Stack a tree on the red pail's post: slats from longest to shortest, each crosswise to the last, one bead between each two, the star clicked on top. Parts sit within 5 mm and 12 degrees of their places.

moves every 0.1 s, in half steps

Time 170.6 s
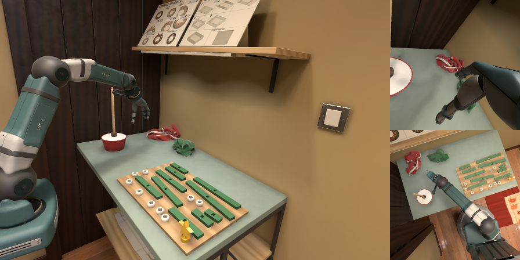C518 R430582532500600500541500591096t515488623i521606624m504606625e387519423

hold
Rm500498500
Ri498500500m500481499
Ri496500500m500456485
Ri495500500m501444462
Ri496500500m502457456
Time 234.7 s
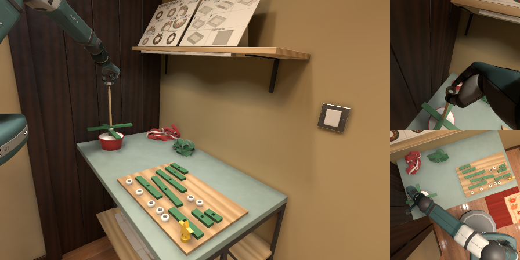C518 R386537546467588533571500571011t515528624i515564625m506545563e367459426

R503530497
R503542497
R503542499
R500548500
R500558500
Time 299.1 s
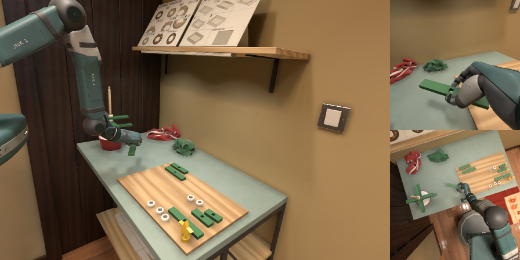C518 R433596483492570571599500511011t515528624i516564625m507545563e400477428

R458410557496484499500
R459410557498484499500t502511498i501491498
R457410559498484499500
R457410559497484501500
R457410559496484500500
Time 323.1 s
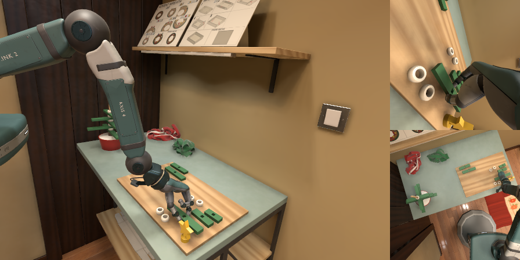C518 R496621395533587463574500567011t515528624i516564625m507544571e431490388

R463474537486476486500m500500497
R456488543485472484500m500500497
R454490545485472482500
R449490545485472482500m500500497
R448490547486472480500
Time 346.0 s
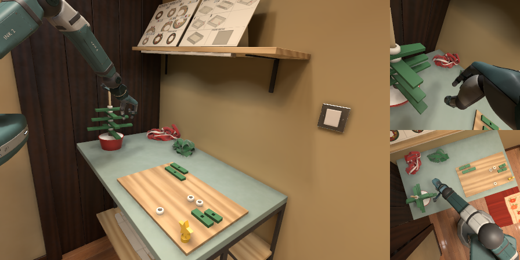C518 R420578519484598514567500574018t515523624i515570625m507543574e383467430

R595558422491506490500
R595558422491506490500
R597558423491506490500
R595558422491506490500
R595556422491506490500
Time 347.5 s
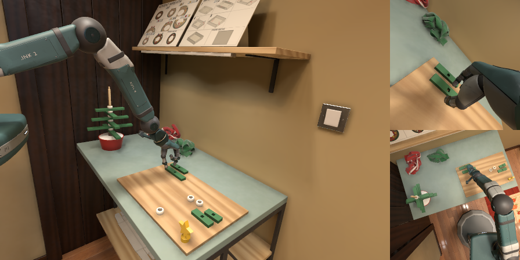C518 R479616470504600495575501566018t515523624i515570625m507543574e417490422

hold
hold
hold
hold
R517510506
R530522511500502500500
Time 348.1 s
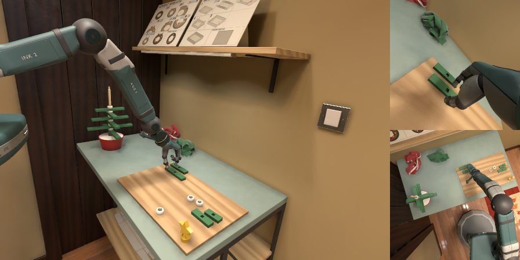C518 R481617470504600495576500565018t515523624i515570625m507543574e418491422

R528532510
R515534506
R506534502
R502532501
R500520500
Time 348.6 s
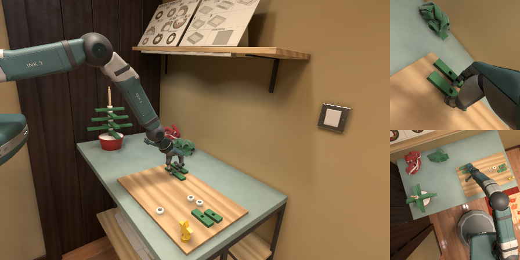C518 R484625472504600495576501565018t515523624i515570625m507543574e421500423

hold
hold
hold
Rt500505500i500496500
hold
Ri500496500
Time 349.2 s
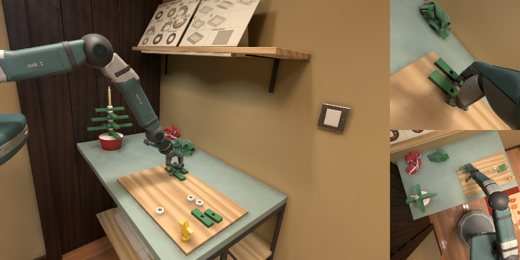C518 R484625472504600495576500565014t515526624i515567625m507543574e421500424

Rt500504500i500496500
Rt500499500i500499500
Rt500504499i500496499m500500499
Rt501509498i501492498m500500497
Rt501512497i501490497
R500496500502502501500m500500497
R497472501504506501500t501511497i502489497m500500497
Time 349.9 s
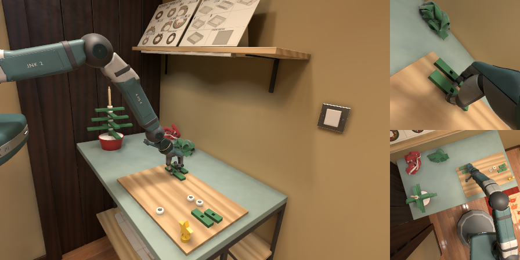C518 R484625472504600495577500564010t515529624i515565625m507544571e421500423

R490452503507510505500m500500497
R480456508512518509500m500500497
R472474511517524513500
R470486512520528514500m500500497
R468490512523530513500
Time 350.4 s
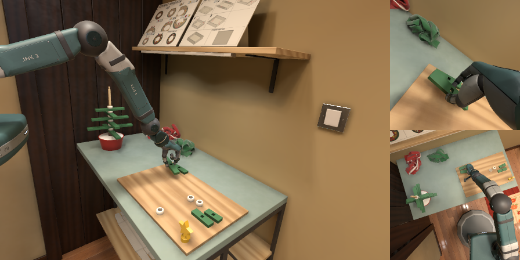C518 R478617474495599509587500549010t515529624i516565625m507544566e418492423

R466488511523528513500
R465488513524528511500m500501497
R465488515524526511500
R463490514526526510500
R458490514529524509500
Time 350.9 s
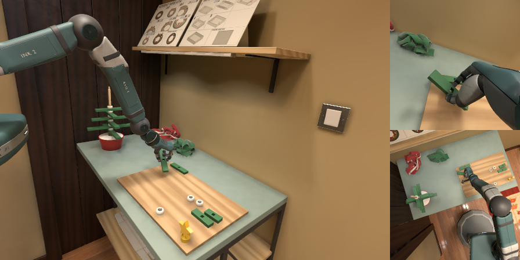C518 R469614479491594533597500526011t515529624i516565625m507545563e414488424

R458488514530524507500
R456488516530522507500
R456492516532520506500
R456508516531516503500
R461528518529512502500
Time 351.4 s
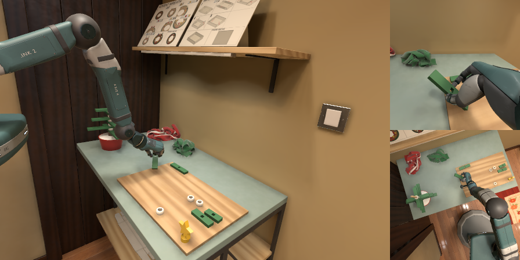C518 R458612483495582558600500509011t515529624i516565625m507545563e411487427

R475552527528512504500
R492566533529510502500
R500564528525510501500
R501550515519508501500
R500528504511504500500
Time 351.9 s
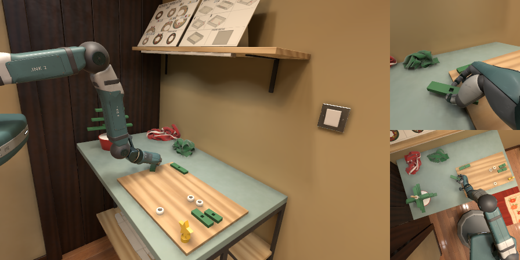C518 R456626490499568573600501501011t515529624i516565625m507545563e414505435

hold
hold
hold
R499470502
R495440507
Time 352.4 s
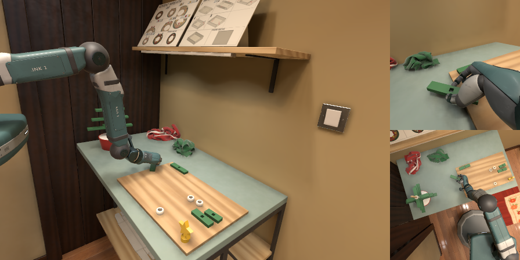C518 R457622490499567574600500501011t515529624i516565625m507545563e414506435

R479418518500494500500
R460412532498490499500
R448410543496486500500
R441408549496484500500
R439410548496484500500
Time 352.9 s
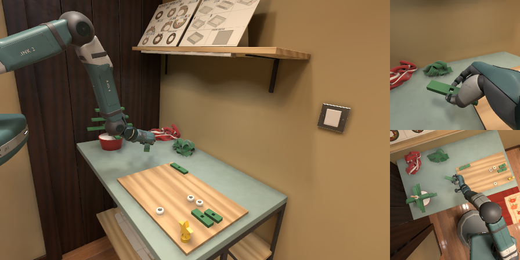C518 R445600499492569572599500511011t515529624i516565625m507545563e404485433

R439410550496484499500
R439412550496482499500
R439412550496484499500
R439410550496484500500
R439410550496484500500
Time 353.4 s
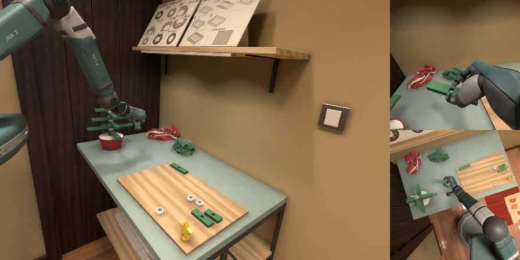C518 R430578511482572567597500525011t515529624i516565625m507545563e389468428

R438410552496484499500
R438412552496484499500
R436414551496484499500
R434414550496484499500
R434414552496484499500
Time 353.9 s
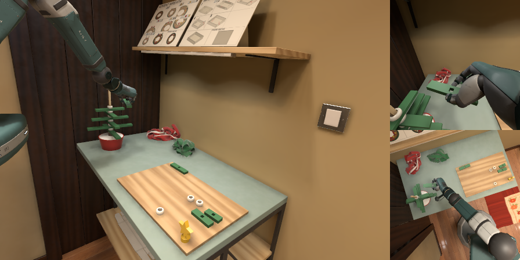C518 R415555523474574562592500539011t515529624i516565625m507545563e377458421

R433418554496482499500
R430422555496482499500
R428426556496482499500
R421440562498482499500
R418462566498482499500
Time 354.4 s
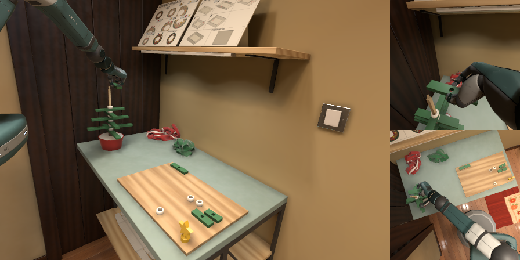C518 R396538538466576555585500553011t515529624i516565625m507545563e369455418

R425488559498484499500
R439502548501486498500
R463508525
hold
R496500500
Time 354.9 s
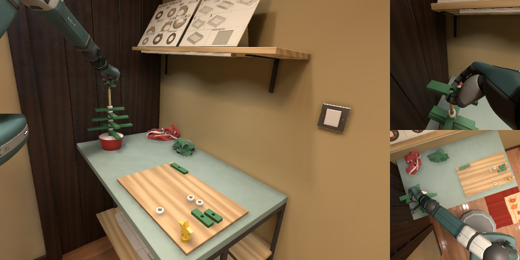C518 R386538545462577552580500559011t515529624i516565625m507545563e367458424

hold
hold
hold
hold
R501516498t502510497i501489497
R501532498
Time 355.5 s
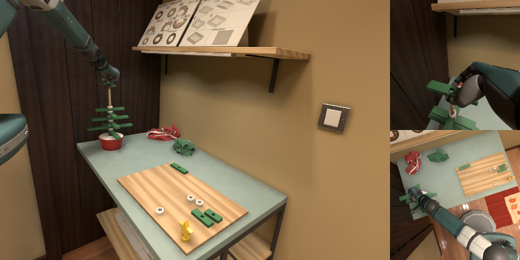C518 R386539546462577552580500559011t515529624i516565625m507545563e367458424

R501542498
R500544500
R501554498
R500568500
R500582500
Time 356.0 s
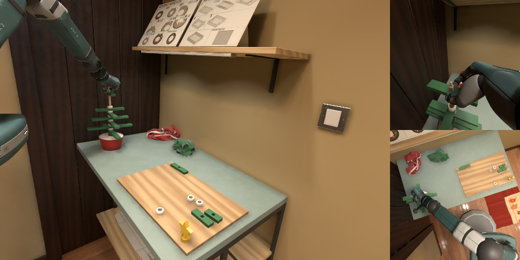C518 R386552545462577552580500559011t516529624i515565625m507545563e368462430

R500586500
R501568498
R501544498
R500520500
hold
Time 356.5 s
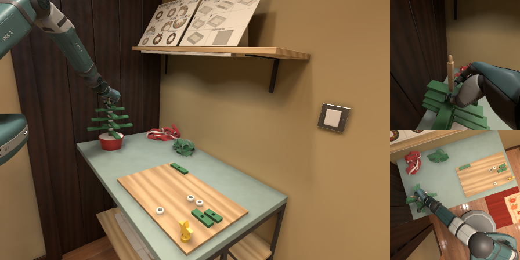C518 R386567545462577552580500559011t516529624i515565625m507545563e370469436

hold
Rt500508498i501492498
R500502500497500501500t500503499i500497499
Rt500499500i500501500
Rt500497500i500503500
R501500498500500500500t500496500i500504500
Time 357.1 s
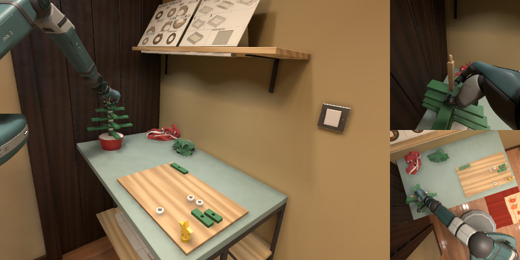C518 R386567545462577551581500559014t516527624i515567625m507545563e370469436

hold
Rt500497500m500499502
R500500500i500502500m500499506
Rt499498500m500499508
Rm500499507
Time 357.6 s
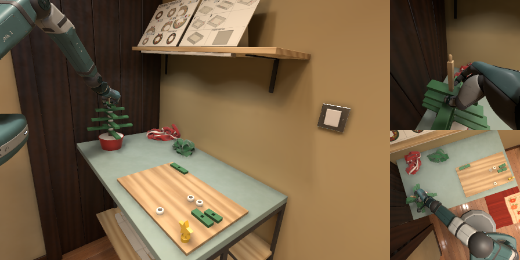C518 R386567545462577551581500559019t516523624i515570625m507543568e370469436

Rm499500506
Rt500499501
hold
R503496497t500498500i500502500
R513482481500504500500t500499500
R527470461500506500500
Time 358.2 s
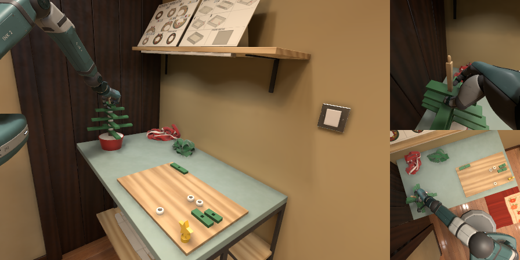C518 R387566544462577552581500559022t515521624i515573625m506543574e370467435

R541472436500510500500
R552484419500512500500
R558510406498514499500
R562534395496514499500
R564546391496516499500
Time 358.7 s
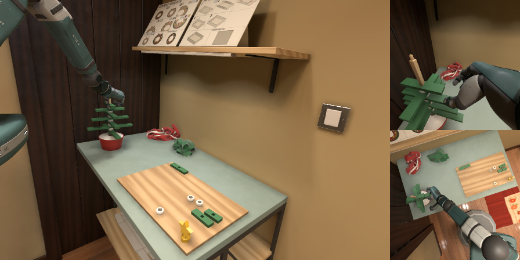C518 R398564526468577555586500551023t515521624i515573625m506543574e373459424

R565546390496518499500
R567548388496520499500
R567548388496520499500
R566546390496522499500
R565546390496522499500
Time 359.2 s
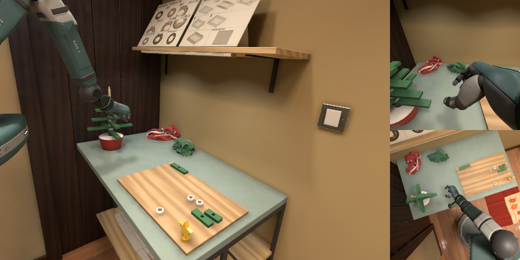C518 R416577496479579558594500534023t515521624i515573625m506543574e381458419

R565546388496524499500
R565548388496526499500
R567548388496526499500
R568548387496528499500
R568548387496528499500
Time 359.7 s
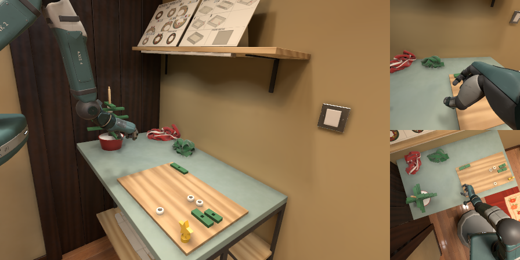C518 R432588468492580559599500513023t515521624i515573625m506543574e394462416

R566548386496530499500
R568546387496530499500
R568546387496532499500
R568546387496532500500
R566548386496532500500
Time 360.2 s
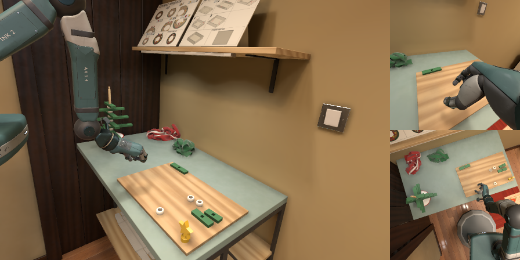C518 R448600441507582557599500487023t515521624i515573625m506543574e411471408

R566548386496532499500
R567548384496532499500
R566546386496530500500
R565544390496528500500
R554536407497524501500
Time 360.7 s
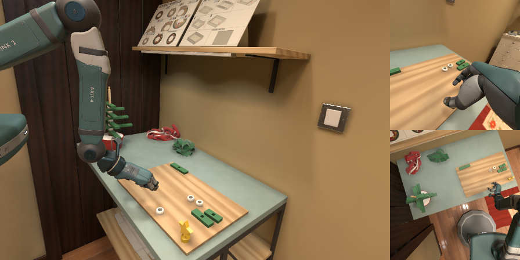C518 R465612413521583551593500462023t515521624i515573625m506543574e425482394

R539528429498518499500
R522516459498510499500
R510506480
hold
hold
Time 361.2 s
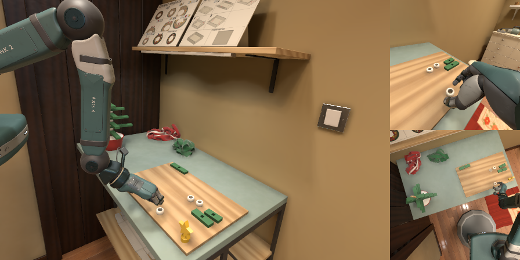C518 R470616404525584549589500455023t515521624i515573625m506543574e429485388

hold
hold
hold
R517512500
R532524499500502500500
R530532499
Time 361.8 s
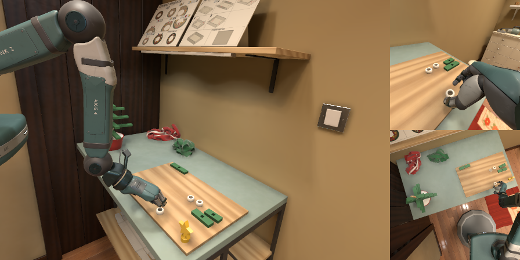C518 R473618404525584549589500454023t515521624i515573625m506543574e430488388

R518534498
R507534498
R503530499
R499520497
hold
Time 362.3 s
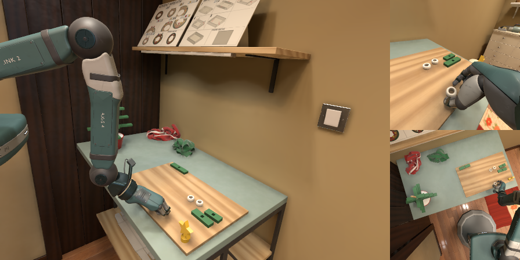C518 R476626403525584548589500454023t515521624i515573625m506543574e434495388

R500500500
hold
hold
hold
Rt500505500i500496500
hold
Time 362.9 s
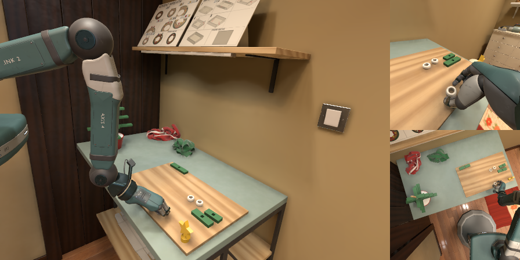C518 R476626403525584548589500454020t516523624i515572625m506543574e434495388

Rt500505500
Rt500505500i500496500
Rt499504500
Rt499504500i499496500
Rt499504500i499496500
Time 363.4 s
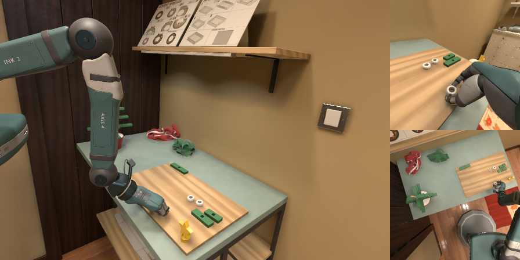C518 R476626403525584548589500454012t515528625i515568625m506543574e434495388

Rt499500500i500501500
Rt500504499i501497499
Rt500508498i501493498m500500497
Rt500510497i501490498
hold
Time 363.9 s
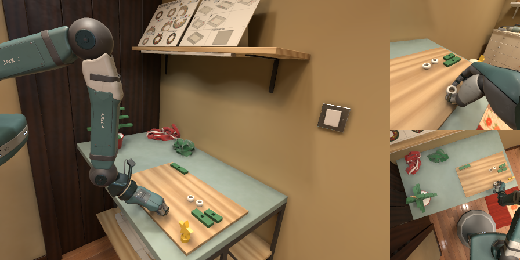C518 R476626403525584548589500454010t515530624i515566625m506543571e434495388

R497484503t501506498i501494499m500500497
R495456509500498500500t500504499i500496499m500500497
R483436528500492500500
R465434555500484500500m500500497
R452440578500478500500
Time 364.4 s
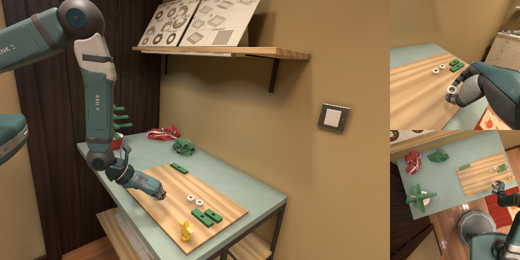C518 R471613411522584550592500460011t515530624i515567625m506543567e428485391

R448444589500476500500t501506499i501494499m500501498
R447444591500476500500t501507498i501493498m500501498
R445444591502476501500t501508498i501492498m500501498
R444444592502474501500t501509498i502491498m500501498
R444444594500474500500t501510497i502490497m500501498
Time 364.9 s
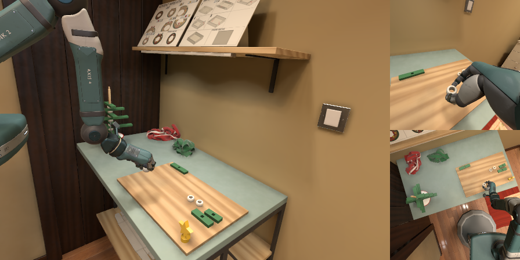C518 R457599433511584553598500481011t515530624i516566625m506545564e414471402

R444444592500474500500t501511497i502489497
R444444592502474501500i501489497
R444444594502474501500
R444444594500474500500
R444444592500474500500
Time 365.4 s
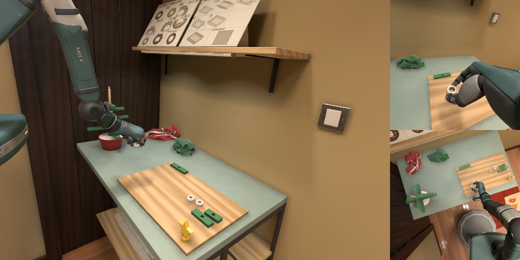C518 R443585455498584554600500504011t515530624i516566625m506545563e397459407

R444442592500474500500
R444442594502474501500
R444444594501476503500
R444444594501476503500
R442442594500476500500
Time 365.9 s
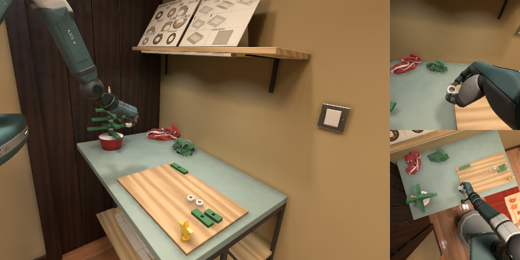C518 R429571478487584552597500525011t515530624i516566625m506545563e382452407

R442442592500476500500
R442444592502478501500
R442444592502480501500
R442444592502480501500
R442442592500480500500
